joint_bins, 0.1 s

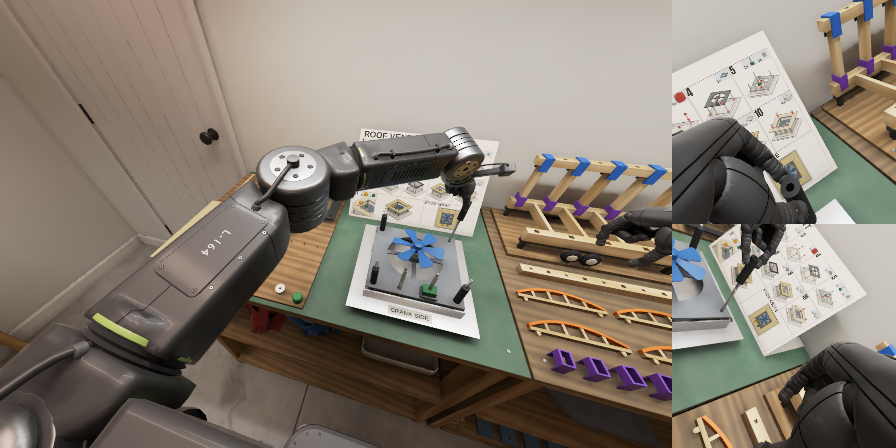R joints 104 78 -92 92 103 -66 -17, 525 -406 228, 0 0 -100, 87 50 0, 24, tips 13 14 105, 13 65 106, 5 37 62, -8 33 56, -18 32 50. L joints 98 -7 -97 51 80 -51 64, 641 -174 203, -4 -35 -93, -99 13 -1, 4, tips 13 -27 104, 13 -51 106, 6 -37 57, -8 -34 51, -18 -34 45. Torso joints 725. Base. Camera 135 19 541, 71 19 -68, 26 -97 0

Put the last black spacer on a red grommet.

128 128 128 128 128 128 128 77 128 128 128 128 128 128 128 128 128 128 128 128 128 128 128 125 128 132 128 123 126 128 0 128 128 128 128 128 128 128 128 128 128 128 128 128 128 128 128 128 128 128
